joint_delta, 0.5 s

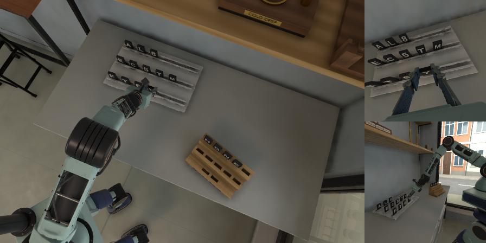R joints -24 52 20 105 34 -20 -44, 535 417 97, 51 40 -77, 62 -79 0, 35. Torso joints 412. Base. Camera 408 -64 1147, 16 24 -96, 86 -51 1

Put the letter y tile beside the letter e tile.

R670420572631407488526491
